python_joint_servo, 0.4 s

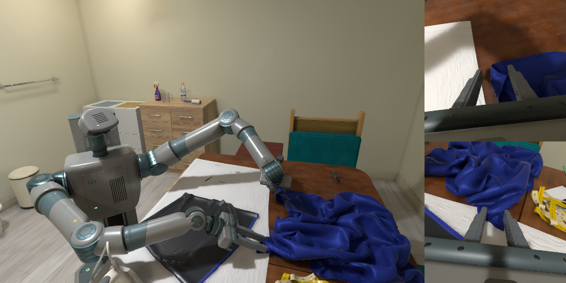R joints 85 -18 -82 62 -122 36 27, 668 453 788, 39 80 -46, 90 -45 -1, 38. L joints -31 125 6 90 92 -97 -41, 427 737 789, -44 54 -72, 77 64 0, 57. Torso joints 396. Camera 1193 13 1446, -83 41 -36, 46 89 -4
right.servo_j([1.486, -0.310, -1.439, 1.080, -2.126, 0.630, 0.465])
right.gripper.move(0.038)
left.servo_j([-0.537, 2.181, 0.106, 1.566, 1.613, -1.689, -0.716])
left.gripper.move(0.057)
torso.move(0.396)

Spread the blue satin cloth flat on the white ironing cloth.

right.servo_j([1.483, -0.316, -1.444, 1.064, -2.107, 0.625, 0.440])
right.gripper.move(0.026)
left.servo_j([-0.455, 2.181, 0.084, 1.646, 1.633, -1.738, -0.680])
left.gripper.move(0.038)
